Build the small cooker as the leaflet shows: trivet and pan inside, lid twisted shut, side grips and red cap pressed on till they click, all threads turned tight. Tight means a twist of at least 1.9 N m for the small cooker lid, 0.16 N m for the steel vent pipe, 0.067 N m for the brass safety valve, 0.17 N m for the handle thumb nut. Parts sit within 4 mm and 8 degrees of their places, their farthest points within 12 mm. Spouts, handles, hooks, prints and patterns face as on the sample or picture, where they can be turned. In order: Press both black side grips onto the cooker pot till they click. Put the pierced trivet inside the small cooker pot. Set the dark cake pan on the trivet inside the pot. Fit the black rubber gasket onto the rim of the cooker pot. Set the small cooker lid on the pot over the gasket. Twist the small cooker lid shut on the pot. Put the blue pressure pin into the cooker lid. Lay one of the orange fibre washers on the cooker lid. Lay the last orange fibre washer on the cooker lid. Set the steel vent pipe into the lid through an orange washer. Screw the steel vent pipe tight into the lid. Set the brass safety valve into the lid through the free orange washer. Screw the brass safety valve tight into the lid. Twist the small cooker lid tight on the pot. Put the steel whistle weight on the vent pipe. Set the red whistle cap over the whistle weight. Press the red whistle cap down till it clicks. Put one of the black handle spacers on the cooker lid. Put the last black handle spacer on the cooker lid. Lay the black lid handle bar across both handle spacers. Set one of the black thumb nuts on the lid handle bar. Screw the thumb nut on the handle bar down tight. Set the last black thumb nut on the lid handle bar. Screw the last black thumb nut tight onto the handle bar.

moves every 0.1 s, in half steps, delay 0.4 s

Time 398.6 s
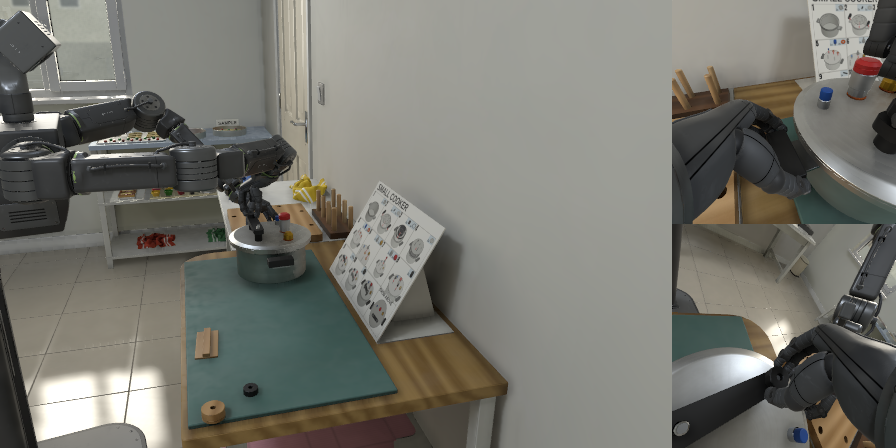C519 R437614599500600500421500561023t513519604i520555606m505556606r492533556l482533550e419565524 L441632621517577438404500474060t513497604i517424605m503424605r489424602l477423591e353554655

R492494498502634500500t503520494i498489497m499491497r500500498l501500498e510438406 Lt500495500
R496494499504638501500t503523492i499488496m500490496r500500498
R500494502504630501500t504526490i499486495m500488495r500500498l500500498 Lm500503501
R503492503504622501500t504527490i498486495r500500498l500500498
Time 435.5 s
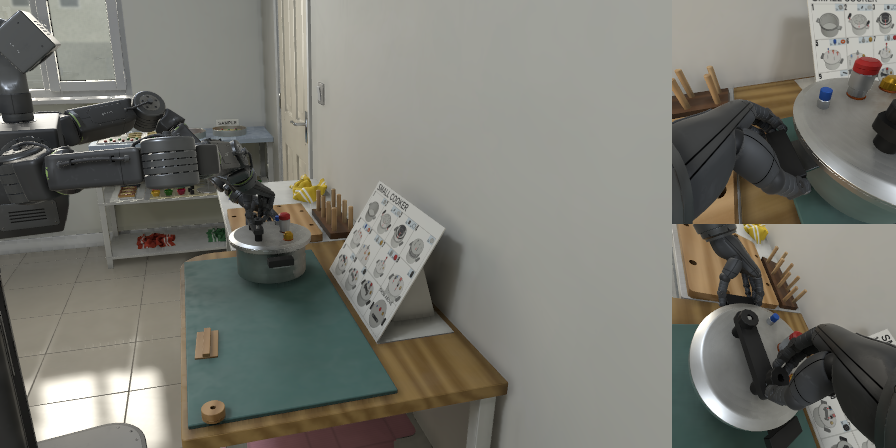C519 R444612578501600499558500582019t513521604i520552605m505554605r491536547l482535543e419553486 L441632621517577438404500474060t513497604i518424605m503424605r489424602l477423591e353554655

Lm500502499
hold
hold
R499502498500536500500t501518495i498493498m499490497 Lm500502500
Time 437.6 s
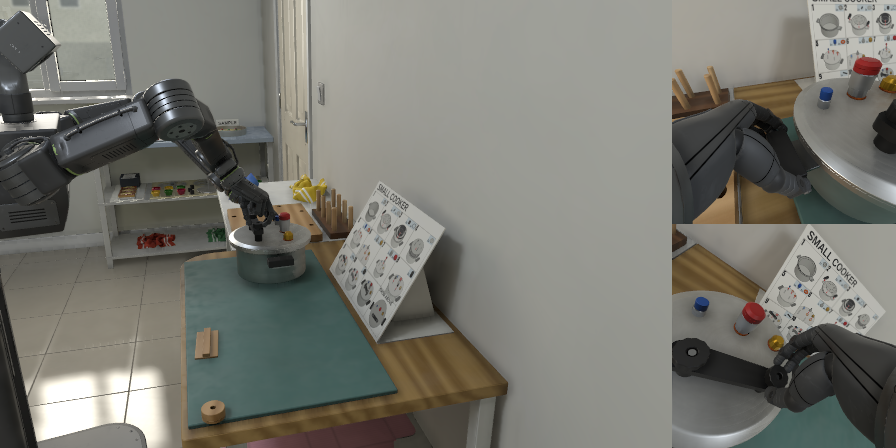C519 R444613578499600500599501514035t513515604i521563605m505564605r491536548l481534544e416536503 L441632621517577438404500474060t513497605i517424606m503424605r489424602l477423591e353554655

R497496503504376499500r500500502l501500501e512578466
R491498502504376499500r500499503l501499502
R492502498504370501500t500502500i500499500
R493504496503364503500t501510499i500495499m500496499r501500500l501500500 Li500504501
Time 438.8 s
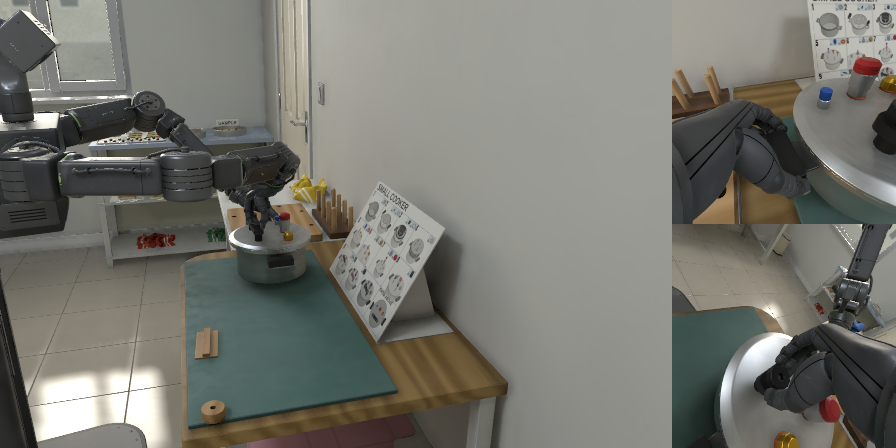C519 R444614578499600500425500566028t513519604i520559605m505561605r492534556l482533551e422563505 L441633621517577438404500474060t513497604i518425605m504424605r489424602l477423591e353554655

R498498500499510498500t500510498i499496499m500496498r500500499
R496496499499550498500t502521494i499491497m499492496r500500497l501500498e500488457
R492496498499594498500t502521493i498490497 Lm500502500
R492494500500626500500r500500497l501500498e489460399
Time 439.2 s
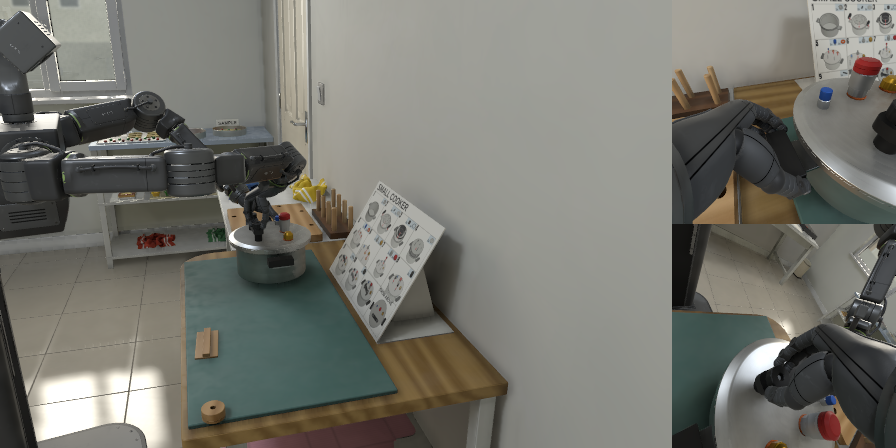C519 R444614578499600500421499561023t513519605i520555606m505555606r492534556l482533550e422562506 L441632621517577438404500474060t513497604i518424605m503424605r489424602l477423591e353554655

R492494500502638500500t504522493i498488496m500491496l501500498e482438410 Li500503500
R494494501504632501500t505524492i499487496m500489496r500500498e481422442
R496492501504622499500t506527490i498485495m500488495r500500498l500500498e477396482
R500492500504610499500m500487495r500500498l500500498e475384521 Li500503501
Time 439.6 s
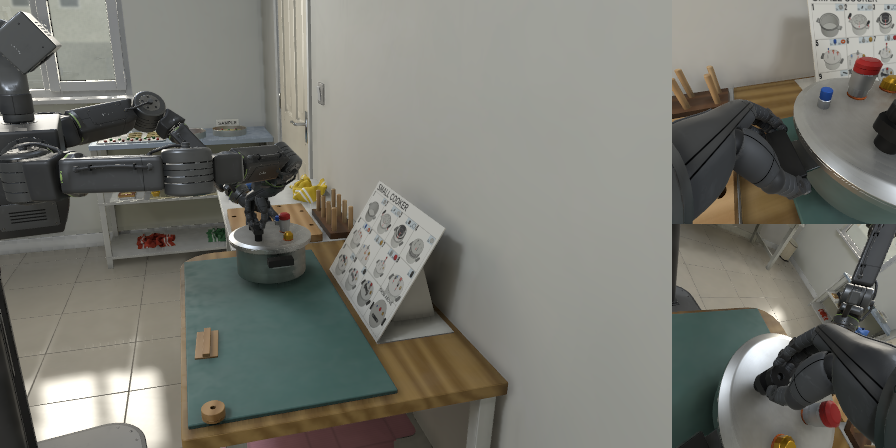C519 R444614578501600498453502588019t511522604i520554605m505554605r492534553l482533548e421559495 L441632621517577438404500474060t513497604i518425605m503424605r489424602l477423591e353554655

R502492500504604499500t506528489r500500498e478404534
R502494500502602500500m500488495r500500498l500501498e492460527
R498494500502610499500e508514520 Li500503500
R496496499500622498500 Lt501494501
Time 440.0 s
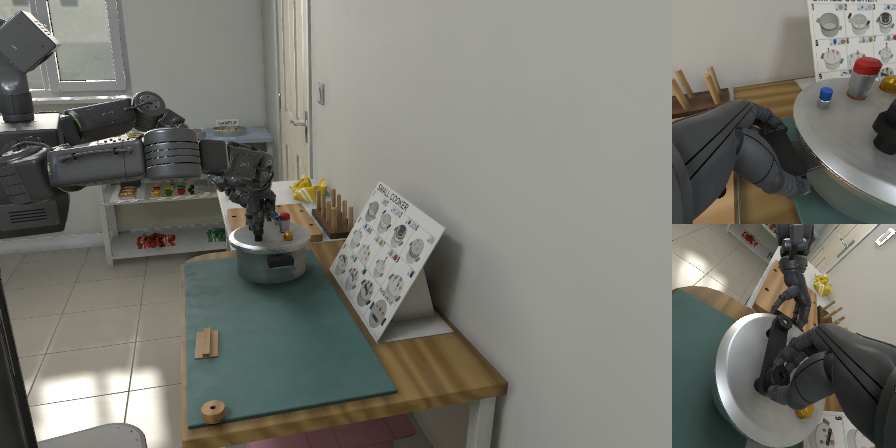C519 R444614578500600498516502599018t511523604i520554605m505554605r492534551l483533546e418543489 L441632621517577438404500474060t512497604i518424605m503424605r489424602l477423591e353554655

R494496499501634496500t505527489r500501499l500501499
R492496498501642496500t503518494i499489496m499492496e504492599
R494498501499644496500t500504499i500497499m500498499r500500501l500500501e489470629
R496496501499630496500t500499500i499500500m500501500r500499501l500499501e474454638
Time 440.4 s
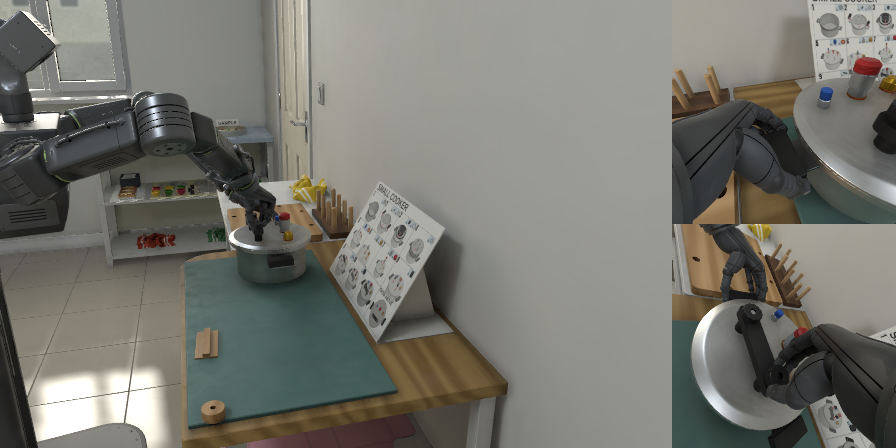C519 R444614578498600499570502572018t512523604i520555605m505554605r492533549l482534544e417540493 L441632621517577438404500474060t513497604i518424606m503424605r489424602l477423591e353554655

R496496499499588496500t500498500i499501500e472458604
R496492499499530498500 Lt500494500
R497490497499460498500t500499500i500501500m500500499e492478480
R495488497498404500500t500495500i500505500m500504500r500500501l500500501e514512413 Lt500495500
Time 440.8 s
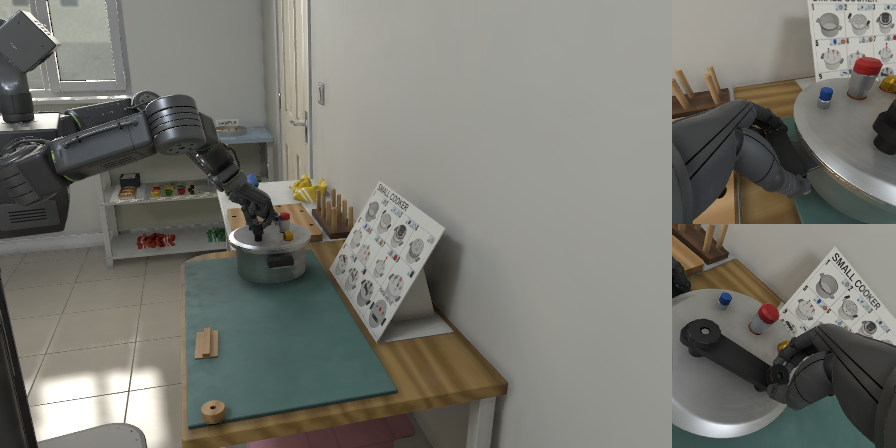C519 R444614578498600501600502499020t512522604i520556606m505555605r492534549l482534544e416536511 L441632621517577438404500474060t513497605i518424606m503424605r489424602l477423591e353554655

R499488498500372500500t500491500i500510499m500510499r500500502l500499503e522536378 Li499503500
R502490499500362500500t501493500i500508499m500510499r500501504e522554372 Lt500495500
R508492500502366499500i500504500m500506500l501499502e513554392
R506494501502370499500m500501500r499500503l501500501e505544417
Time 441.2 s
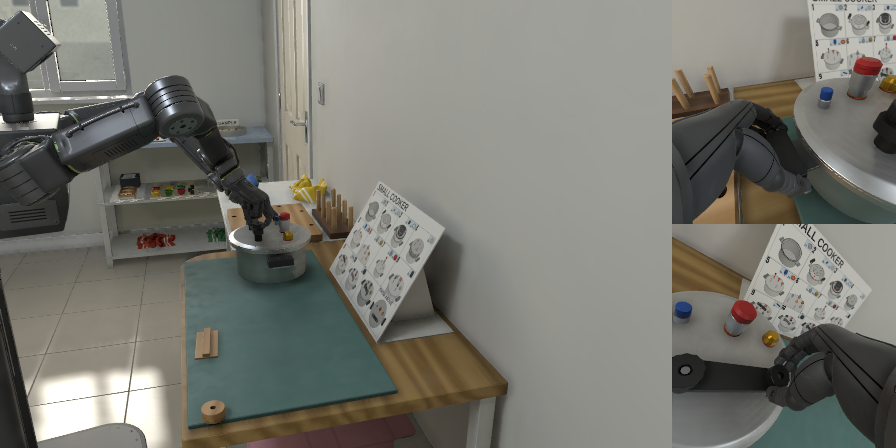C519 R444613578500600500599500488024t512521604i520558606m505558605r492533549l482534544e414532511 L441632621517576438404500474060t513497605i518424606m504424605r489424602l477423591e353554655

R500494500502378499500i500499500m500498500l500500501 Li500504500
R496496499502382499500m500498500r500500502l500500502e506554456
R494496501504382499500 Lt500496500
R492498500504378501500t500502500i500498500m500498500l500500502
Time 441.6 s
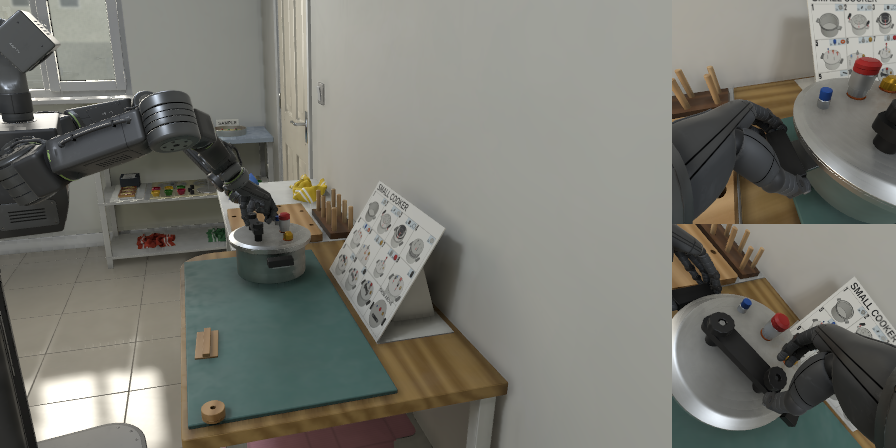C519 R444612578499600499573502568041t513513604i520567605m505568605r492534553l482532547e417540492 L441632621517577438404500474060t513497605i517424605m503424605r489424602l477423591e353554655

R494502501503370503500t500504500m500499500
R494506501503362503500t501512499i500495500m500495499r500500499l500501499
R498508500503356503500t500503500i500497500m500496500r500500501l500501500
R500508498503360503500t500503500i500496500m500496500r500500501e512536618 Le505500495
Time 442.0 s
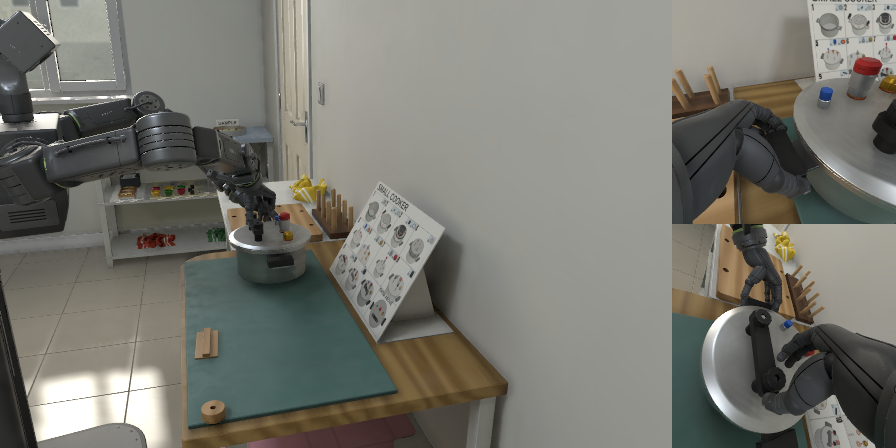C519 R444612578500600498522502598040t513513604i520566605m505566605r492534555l482532549e419550487 L441632621517577438404500474060t513497605i517424605m503424605r489424602l477423591e353554655

R500506498504396501500t499497500i500496500m500496500e506512600
R498502500502442500500i500496500m500496500
Ri500496500m500496500
Ri500496500m500496500
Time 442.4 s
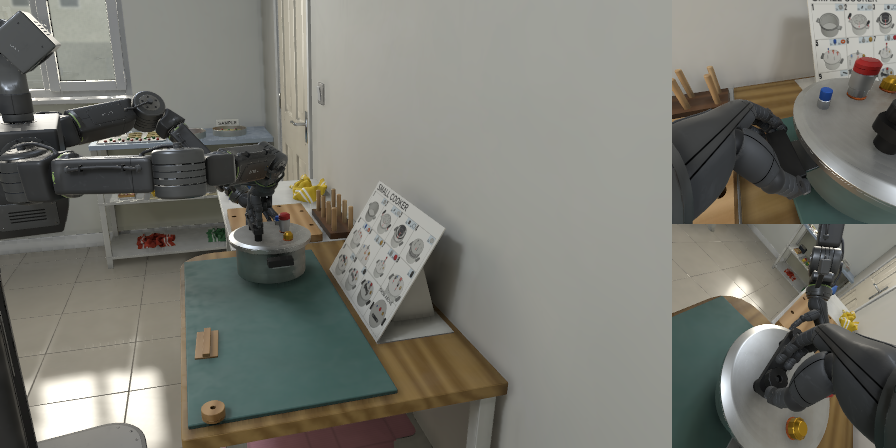C519 R444613577500600499438501579029t513519604i520561605m505561605r492534556l482533550e422562499 L441632621517577438404500474060t512497604i517424605m503424605r489424602l477423591e353554655

Ri500496500m500496500
Rt500501500i500499500m500500501
Rt501511498i499495498m500496498r500500498l501500499
Rt502521495i499491497m499491496l501500498
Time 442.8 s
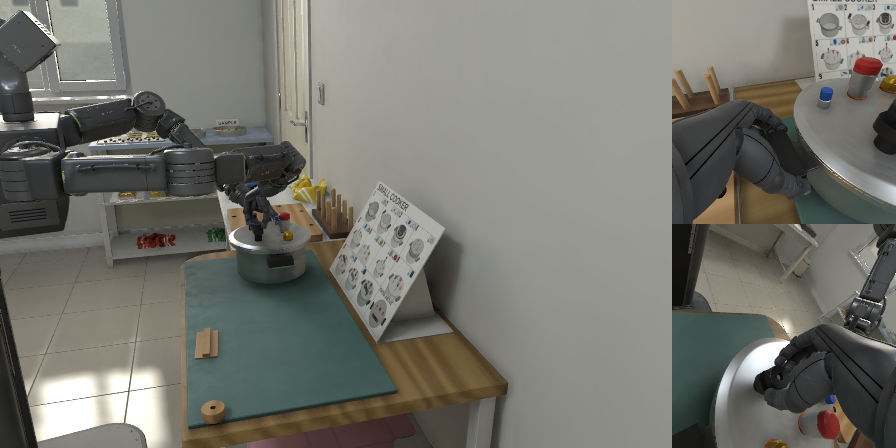C519 R444614578499600500421500561026t513517604i520556605m505557605r492534556l482533550e422562506 L441632621517577438404500474060t513497604i517424605m503424605r489424602l477423591e353554655

Rt502526491i498487495m499488494r500500497 Lt501495500
R498498500500514500500t501517495i499490497m500491496l500500498 Li500503500
R496496501500556500500m500490497r500500498l500500498e499486452
R493494503500598498500r500500498
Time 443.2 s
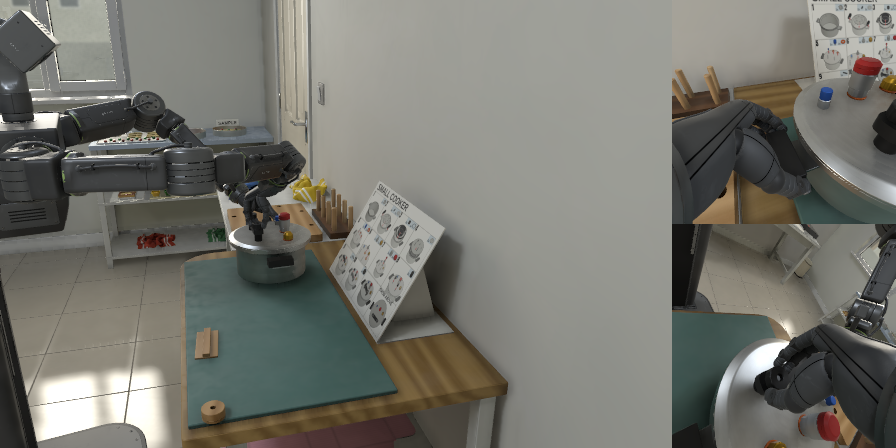C519 R444614578500600500420500561020t513522603i520554605m505555605r492534554l482533549e422562506 L441632621517577438404500474060t513497604i517424605m503424605r489424602l477423591e353554655

R492494500500628498500r500500498l500500498
R494494501502636500500t501519494i498490497m500490496r500500498e483438416
R496494499504630501500t502522493i498489497m500488495r500500498l500501498
R498494500504620499500t503524491i498488496m499487494r500500498e476390488
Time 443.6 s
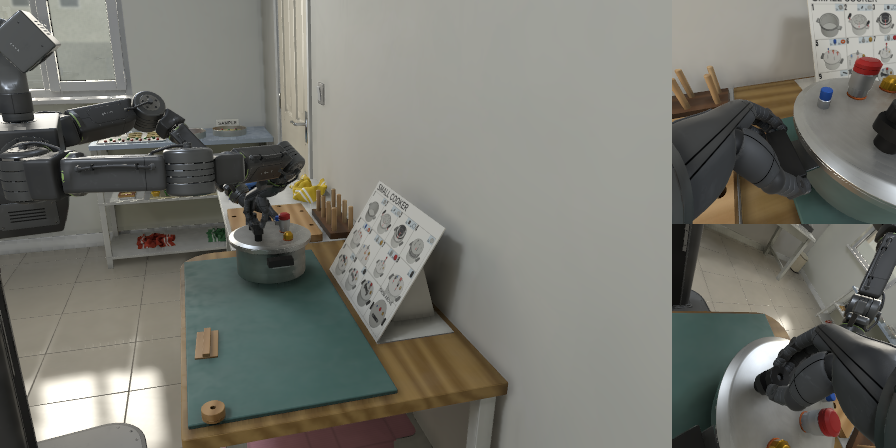C519 R444614578500600499432501573019t513522604i520554605m505555605r492534552l482533547e421560499 L441633621517577438404500474060t513497604i518424605m503424605r489424602l477423591e353554655

R502494500504610499500m499487494l500501498 Lt500495501m499502501
R504494501504604501500r499501498e479410536
R504494501502602500500t502524491l500501499e494470525
R500496498502612500500e508516518 Lt500495500m500503500
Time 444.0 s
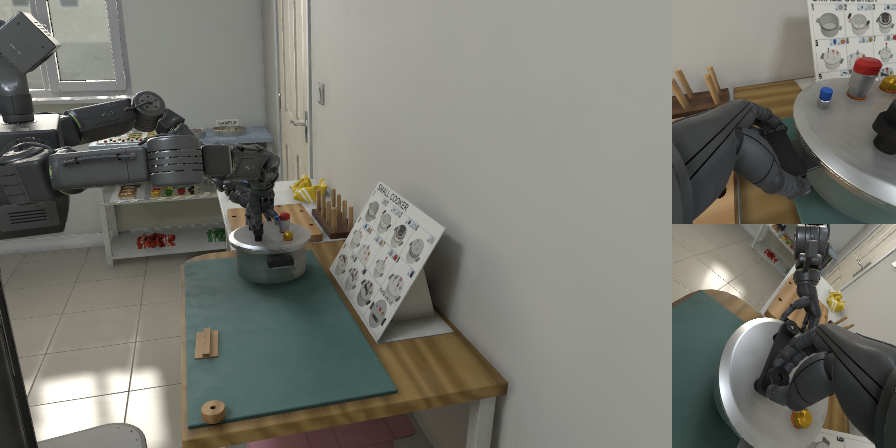C519 R444614578500600498501502600019t513522604i520553605m506555605r492534550l482534544e418548489 L441632621517577438404500474060t513497604i518424605m503424605r489424602l477423591e353554655

R499496498503624497500
R495496497503636497500r500501499 Li500504501m501502499
R493496496501642496500t501515496i498492498m500492497r500501500e506502596
R495498497500644498500t500502500i500498500m500498500r500500501e492480623
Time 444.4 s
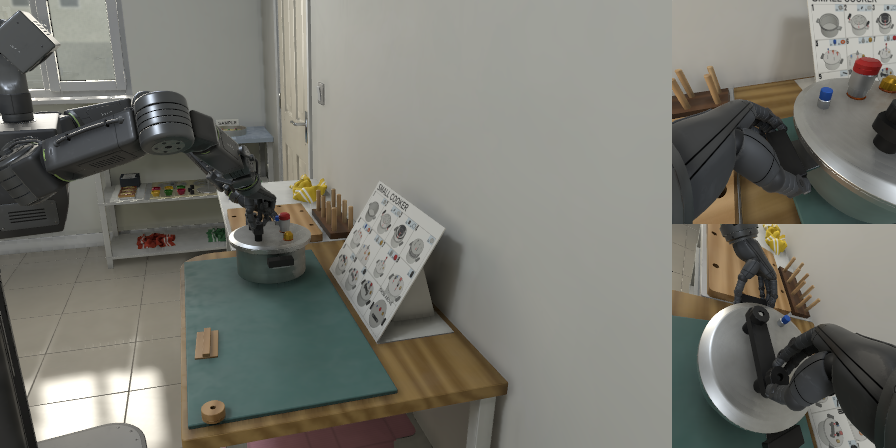C519 R444614578499600498558502581018t513523604i520553605m505555605r491534548l482535543e416538493 L441632621517577438404500474060t513497605i518424605m503424606r489424602l477423591e353554655

R494498499499628498500t500499500i500501500m500501500r500499500e478462630 Li500503500
R496496499499584498500t500498500e475464597
R496494499499524498500t500500499i500499499m500499499e482470541
R495490497498452500500i500499499m500499499
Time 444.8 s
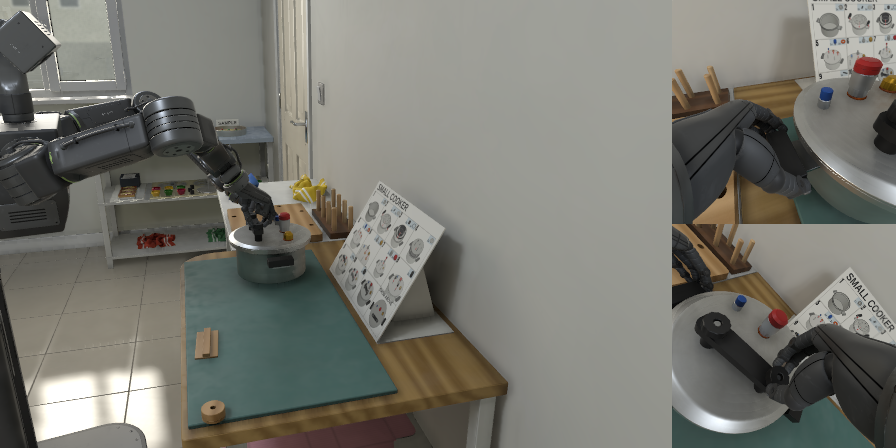C519 R444614578499600500598501518019t514523604i520554605m505556605r491535547l482535543e418539505 L441632621517577438404500474060t513498605i518425606m503424605r489424602l477423591e353554655

R495488495500400502500t500495500i500505499m500503499r500500501e510506412
R497488497500370502500t499491501i500512500m500509500r500500503l500500502e521538374
R502492499500362500500i499512500m500509500l500498504e517548375
R506492501502364499500i499506500m500505500r500500505l501498505
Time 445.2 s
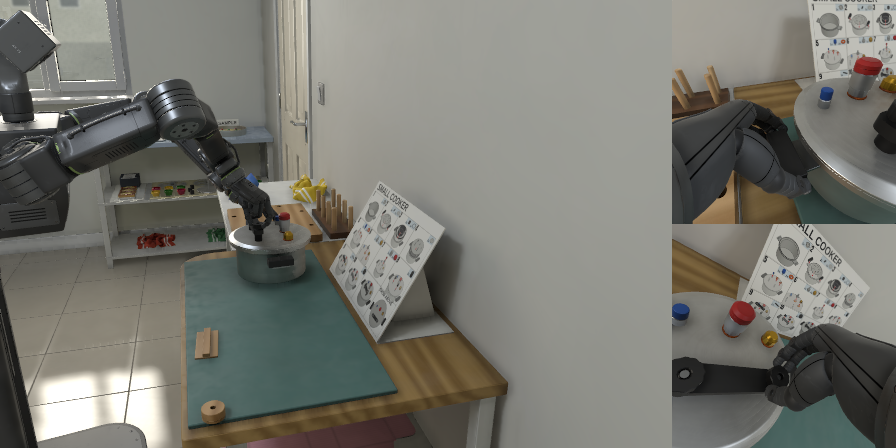C519 R444613578500600500597500477022t514521604i521555605m505558606r492534547l482535543e414533515 L441633621517576438404500474060t513497605i518424606m504424605r489424602l477423591e353554655

R506494501502370499500i499500500m500501500l500499503e505546417
R500494500504378499500r500499503l500500502
R497496497504382499500r500500502e509568451 Li499503500
R492498498504380499500r500500502l500500501
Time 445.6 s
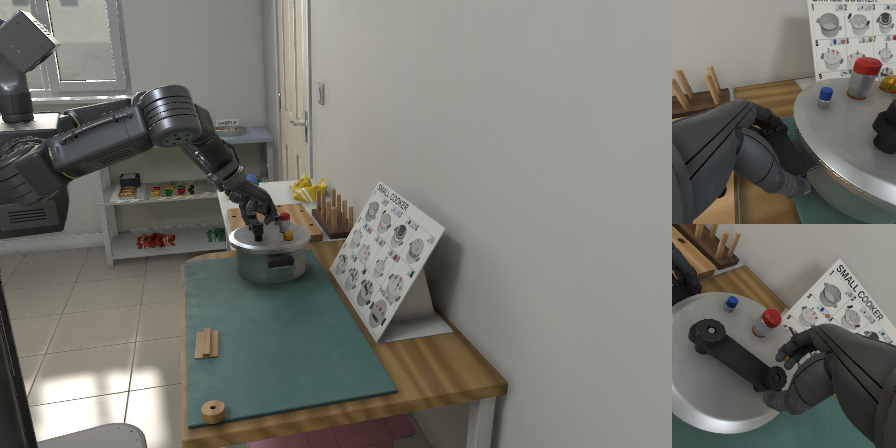C519 R444612578499600499589502546040t513513604i521567605m505566605r492534550l482534546e417538496 L441632621517577438404500473060t513497605i518424605m504424605r489424602l477423591e353554655

R492500500504376501500t500503500i500498500m500497500l501499502
R494502501504368501500t500505500m500498500
R496504501503362503500t501512499i499495500m500495499r500500498l501500499 Lm500503500
R498508500503358503500t500503500i500496500m500496500r500500501l500500501
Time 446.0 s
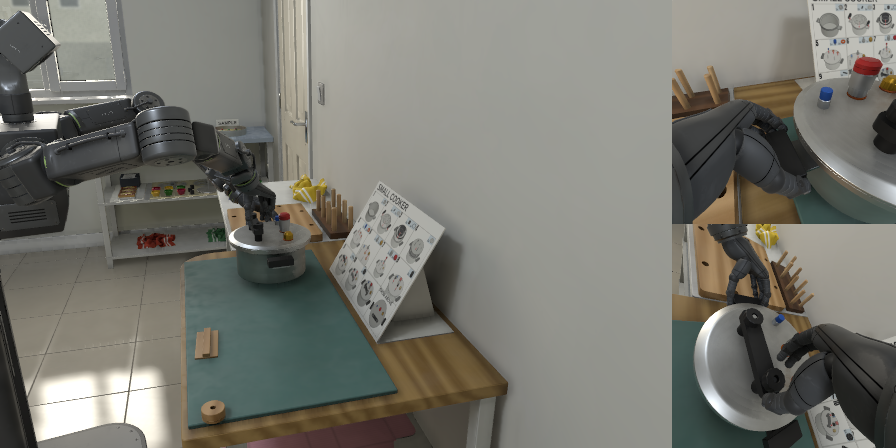C519 R444612578500600498529502596041t513512604i520566605m505566605r492534554l482534549e418547487 L441632621517577438404500474060t513497605i517424605m504424605r489424602l477423591e353554655

R500510498503364503500t500503500i500496500m500496500r500500501l500500501e511530620 Le505500495
R500506498503402503500t499497500i500496500m500496500l500500501e504504597 Lt500495500i500503500
R500500500502446500500i500496500m500496500
Ri500496500m500496500 Li501503500
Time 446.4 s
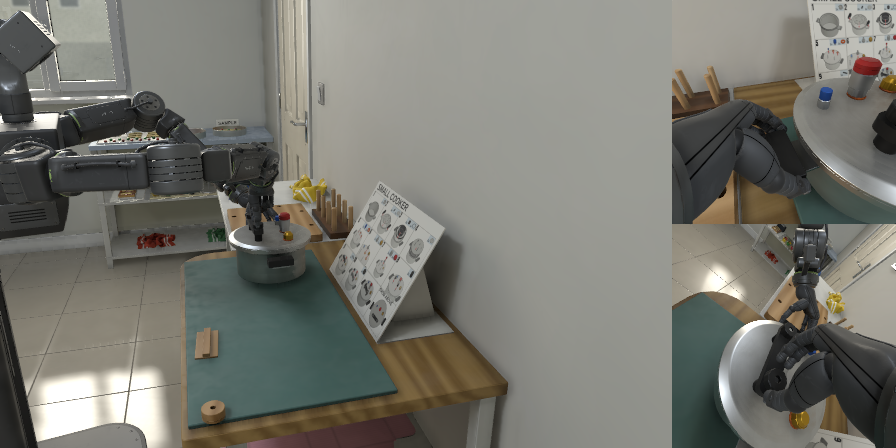C519 R444612578500600498463502593029t513520604i519562605m505562605r492534554l482533549e421561494 L441632621517577438404500474060t513497604i517424605m503424605r489424602l477423591e353554655

Ri500496500m500496500 Lm500502499
Ri500496500m500496500
Ri500496500m500501500
Rt501508499i500497499m500497499r500500499l500500499
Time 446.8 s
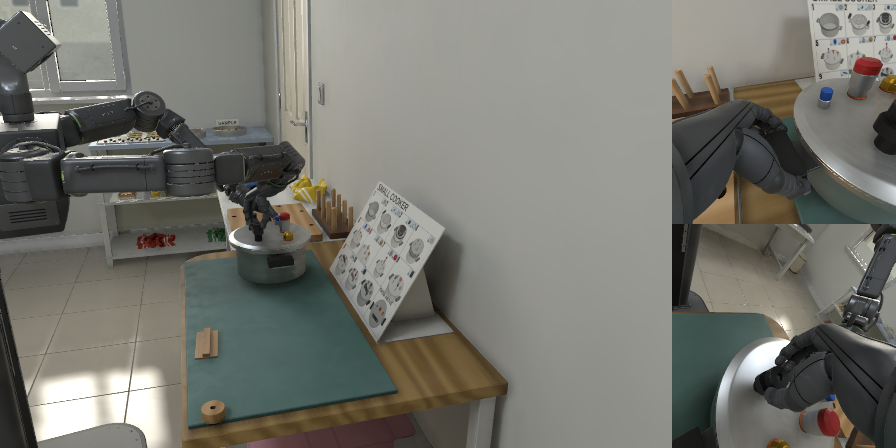C519 R444614578499600500421499561027t512518604i520557605m505557605r492534556l482533550e422562506 L441632621517577438404500474060t513497604i517424605m503425605r489424602l477423591e353554655

Rt502519496i499493498m500492497r500500497l500500498 Lm500502500
Rt503527492i498488496m500488495 Li499503500
R496498499500520500500t502525491i498487495r500500497l501500498
R492496500500564500500t502526490i498485494m499486494l501501498
